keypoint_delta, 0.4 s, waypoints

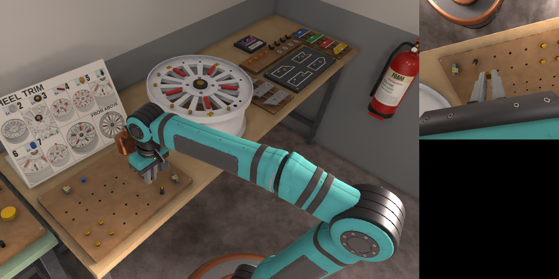R -116 804 643, -1 100 -1, -65 -1 -76, 11. Base. Camera 919, 6 70 71, 100 -8 0

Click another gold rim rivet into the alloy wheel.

R596436619496500494510501511 B500500500
